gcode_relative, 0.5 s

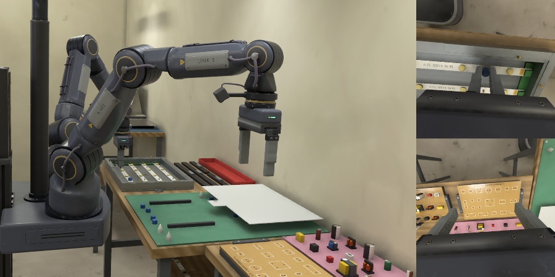R 387 -618 258, 0 0 -100, 0 100 0, 110. L 302 452 30, 0 0 -100, 1 100 0, 14. Base. Camera -70 -1522 465, 35 92 -15, 94 -35 6

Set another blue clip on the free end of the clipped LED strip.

T2 G91 G1 X-0.1 Y-0.5 Z-5.2 A0.1 B0.4 C0.0 S23.9
